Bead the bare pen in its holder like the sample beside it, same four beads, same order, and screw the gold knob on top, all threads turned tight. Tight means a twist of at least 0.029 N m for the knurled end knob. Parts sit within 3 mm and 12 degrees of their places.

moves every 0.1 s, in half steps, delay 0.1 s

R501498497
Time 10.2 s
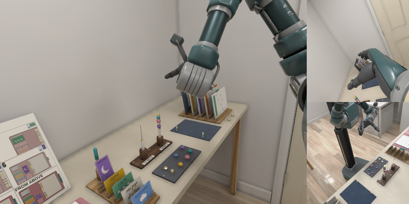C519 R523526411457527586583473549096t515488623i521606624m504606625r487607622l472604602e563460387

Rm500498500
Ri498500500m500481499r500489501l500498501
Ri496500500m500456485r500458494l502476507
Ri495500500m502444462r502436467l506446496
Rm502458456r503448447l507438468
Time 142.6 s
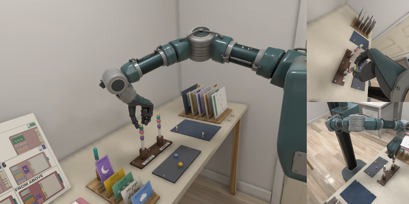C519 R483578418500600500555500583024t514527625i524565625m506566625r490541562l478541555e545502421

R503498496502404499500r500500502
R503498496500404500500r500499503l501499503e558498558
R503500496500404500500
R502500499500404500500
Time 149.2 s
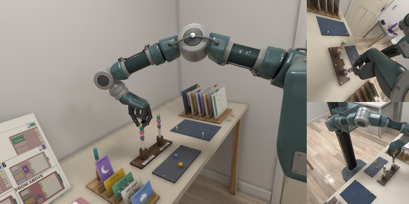C519 R483578418500600499600500506004t515537624i524553625m506558625r490543556l478542551e534504404

hold
Rt502510497i499498499m500491496
Rt501504499i500500499m500497499
Rt500500499i500501500m500501500
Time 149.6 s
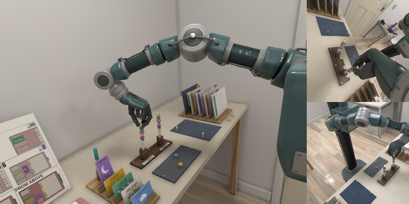C519 R483578418501600500600500506004t515536624i524552625m506558625r490543556l478542551e534504405

Rt500499500i500502500m500502500
Rt501499500i500503501m500502500
Rt501499500i500504500m500503500
Rt501495500i501508500m500505500r500499501l500499501
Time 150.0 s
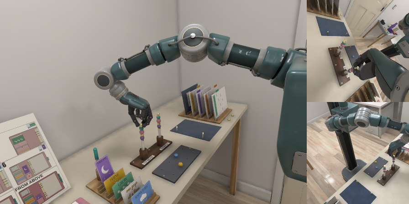C519 R483578418501600499600500506009t515533624i524555625m506560626r490543556l478542551e534505405

Rt500489500i500514500m500510500r500499502
Rt500485500i500518500m500514500r500498506l501498505
Rt500482500i500519500m500517500r500499504l501499504
Rt500483500i500517500m500516500r500499507l501498504
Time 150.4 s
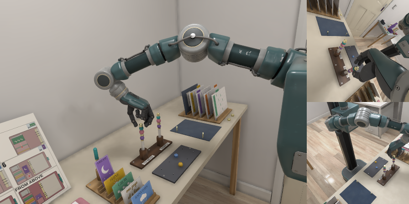C519 R483578418501600499600500506035t515521624i524571625m506572626r490541560l478540554e534505405

Rt500489500l501498503
Rr500499504l501499503
Rt500499500
Rr500500501
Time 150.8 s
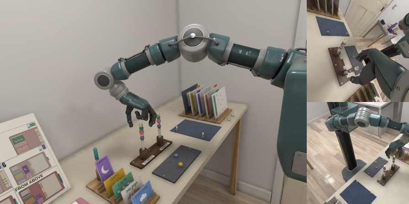C519 R483578418500600499600500506062t515508624i524585625m506586626r490540566l479539559e534505405

Rl500501501
hold
hold
Rl500500501
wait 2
R501482497501496502500
R503464496501490502500e509488509
R504446495501482502500e515480515
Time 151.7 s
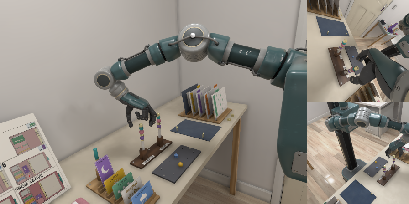C519 R482576418500600500600500508062t515508624i524585625m506586626r490540566l479539560e535502405

R509440495502474499500e518476517
R515444490502468499500e523468517
R520456482500464500500e528466519
R523468479500462500500e530468518
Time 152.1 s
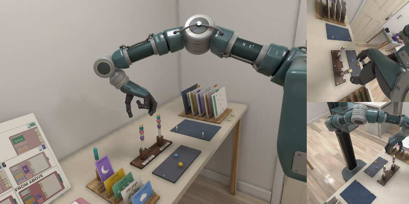C519 R485564417500600500596500528062t515508624i524585625m506586626r490540566l479539560e541495409

R524472478500462500500e529468516
R526474477502462499500e530464509
R528474476502460499500e530460505
R528474476500460500500e531462504
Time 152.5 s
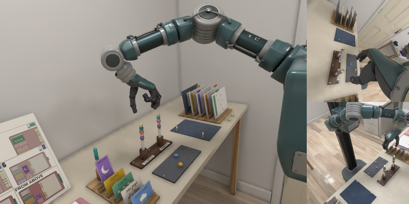C519 R490559413499600500584500554062t515508624i524585625m506586626r490540566l479539560e547487412

R527474479500462500500
R525476480500464500500
R522478482501468497500
R517484484501478497500
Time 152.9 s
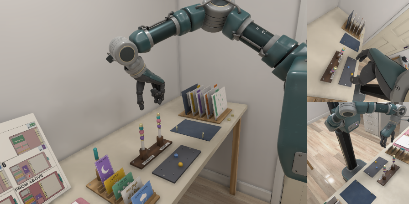C519 R495553409499600500566501575062t515508624i524585625m506586626r490540566l479539560e554480413

R510490488500486500500
hold
R501498497500498500500
R501500497
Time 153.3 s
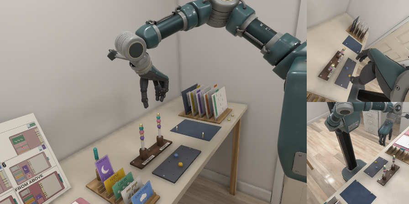C519 R497552407499600500560500580062t515508624i524585625m506586626r490540566l479539560e556478413

hold
hold
hold
hold
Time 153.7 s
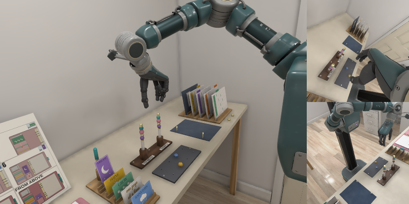C519 R497552407499600500559500580062t515508624i524585625m506586626r490540566l479539560e556478413

hold
hold
hold
hold
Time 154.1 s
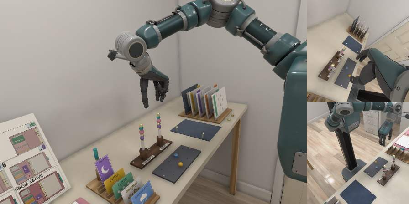C519 R497552407499600500559500580062t515508624i524585625m506586626r490540566l479539560e556478413

done
